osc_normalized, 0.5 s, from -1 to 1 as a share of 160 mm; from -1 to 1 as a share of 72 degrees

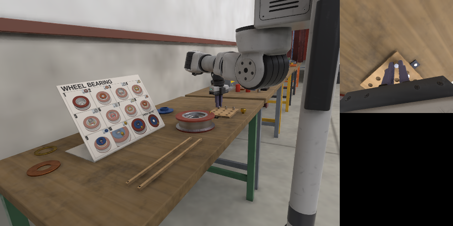R 578 -562 34, 1 -2 -100, -50 -87 1, 13. Base. Camera 127 597 324, 56 -79 -25, -82 -56 -7

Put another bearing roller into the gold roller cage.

[-0.012, 0.094, 0.324, 0.000, 0.000, 0.000, 0.82, 0.000, 0.000, 0.000]
